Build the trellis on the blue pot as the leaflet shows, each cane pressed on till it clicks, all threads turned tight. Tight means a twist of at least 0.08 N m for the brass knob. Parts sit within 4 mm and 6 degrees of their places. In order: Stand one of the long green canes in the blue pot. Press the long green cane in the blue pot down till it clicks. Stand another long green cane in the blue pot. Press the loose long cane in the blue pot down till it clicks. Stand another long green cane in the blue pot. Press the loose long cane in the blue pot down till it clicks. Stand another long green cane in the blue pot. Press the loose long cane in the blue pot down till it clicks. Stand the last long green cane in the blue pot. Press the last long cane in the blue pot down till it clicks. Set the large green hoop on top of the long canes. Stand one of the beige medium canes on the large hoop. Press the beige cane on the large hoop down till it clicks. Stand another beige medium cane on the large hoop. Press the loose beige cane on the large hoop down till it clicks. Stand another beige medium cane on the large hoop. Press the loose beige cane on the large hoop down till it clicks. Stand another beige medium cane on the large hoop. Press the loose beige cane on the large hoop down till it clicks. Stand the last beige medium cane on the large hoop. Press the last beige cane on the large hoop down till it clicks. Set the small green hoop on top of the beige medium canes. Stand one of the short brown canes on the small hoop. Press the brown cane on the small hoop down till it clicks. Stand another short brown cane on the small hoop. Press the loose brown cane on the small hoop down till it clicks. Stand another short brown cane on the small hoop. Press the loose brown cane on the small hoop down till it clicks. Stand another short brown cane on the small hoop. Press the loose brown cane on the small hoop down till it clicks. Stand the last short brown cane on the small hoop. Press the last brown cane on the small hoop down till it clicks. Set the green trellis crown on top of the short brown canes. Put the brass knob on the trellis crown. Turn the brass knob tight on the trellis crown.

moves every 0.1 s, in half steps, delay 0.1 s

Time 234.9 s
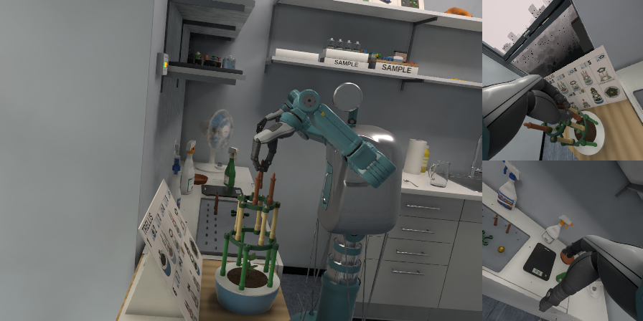C512 R543569749500600500400500508096t515488623i521606624m504606625e597563799 L523562523498600502587501550003t515463625i521443625m504446624e603557535

L519480431498492501500
L512514459
L507528480497498500500
L502516493
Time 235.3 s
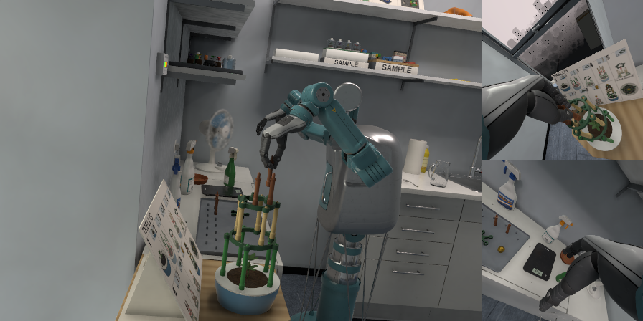C512 R543569749500600500400500508096t515488623i521606624m504606625e597563799 L527560511498600501584501554003t515463625i521443625m504446624e605556535

L499504498
hold
hold
L500506500503498500500
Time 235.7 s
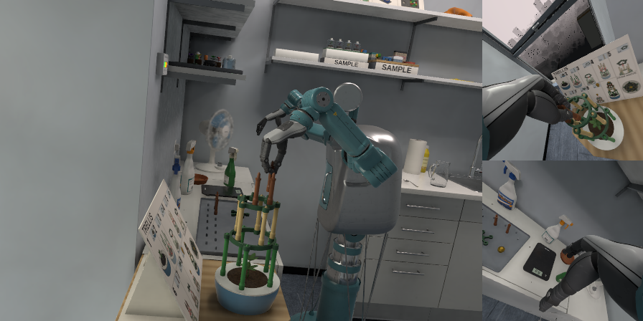C512 R543569749500600500400500508096t515488623i521606624m504606625e597563799 L527561511498600501584501554003t515463625i521443625m504446624e605556535

L500512497504498502500
L500518497
L502518499
L501516502
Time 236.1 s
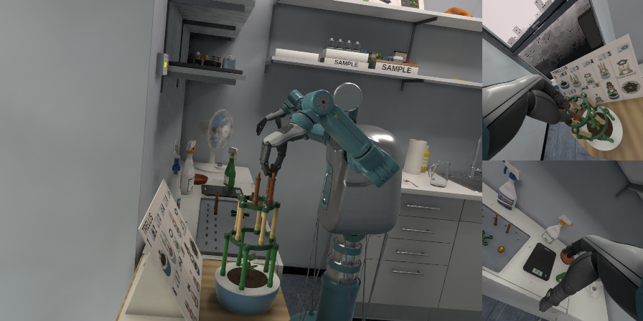C512 R543569749500600500400500508096t515488623i521606624m504606625e597563799 L527564510497600503584501555003t515463625i521443625m504446624e609556534

L500516500
hold
hold
hold
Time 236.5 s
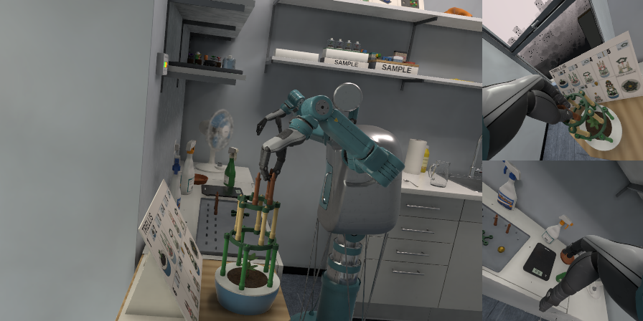C512 R543569749500600500400500508096t515488623i521606624m504606625e597563799 L527566510497600503584501555003t515463625i521443625m504446624e610555534

Lt499499500i500502500m500503499
L500498500t500499500i500501500m500501500
Lt500501500i500499500m500499500
L500498500t500501500i500498500m500498500
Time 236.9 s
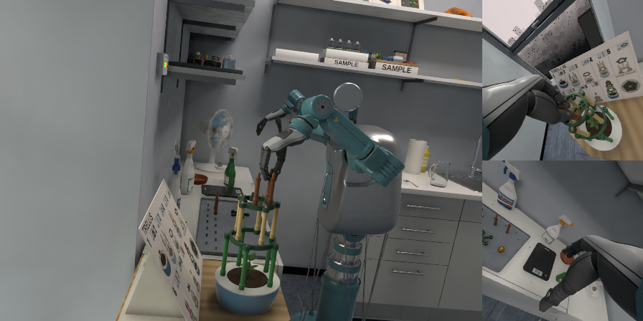C512 R543569749500600500400500508096t515488623i521606624m504606625e597563799 L527566510497600503584501555005t515464626i521443626m504445624e610555534

L500496500t500502500i500497500m500497500
Li500497500m500497500
L500496500t500506499i500494500m500493500
L499494498t500504499i500496500m500495501
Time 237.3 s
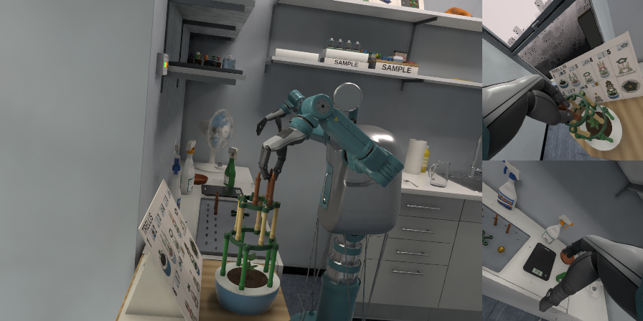C512 R543569749500600500400500508096t515488623i521606624m504606625e597563799 L527566510497600503584501555010t515466626i521440626m504442624e610555534

L497488500496500501500i500498500
L498484501490500500500
L501482502t500500499
L500484500i500501500
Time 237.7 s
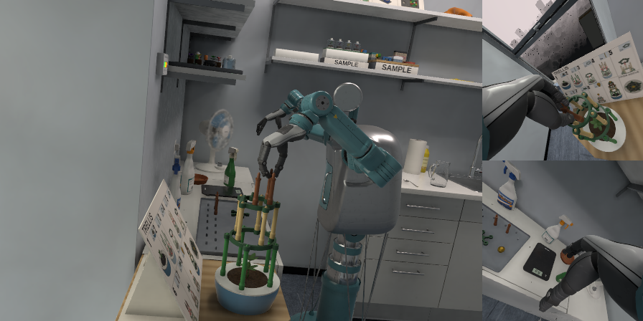C512 R543569749500600500400500508096t515488623i521606624m504606625e597563799 L527562510497600498584503555018t515470625i521437626m504437625e608556534

hold
L500498500
hold
hold
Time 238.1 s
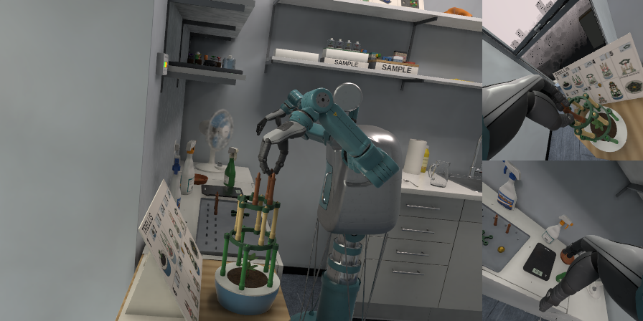C512 R543569749500600500400500508096t515488623i521606624m504606625e597563799 L527561510497600498584503555017t515469624i521438626m504437625e607556535

hold
Lt500496501i500506500m500505500
hold
Lt500496500i500507500m500505500
Lt500494500i500507500m500505500
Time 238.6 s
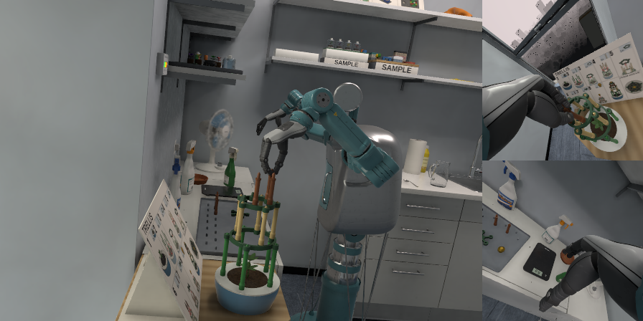C512 R543569749500600500400500508096t515488623i521606624m504606625e597563799 L527561510497600498584503555008t515466625i521443626m504442625e607556535

Lt500494500i500506500m500505500
Lt500495500i500505499m500506500
Lt500498499m500501499
L500502500t500495498i499505499m501502499
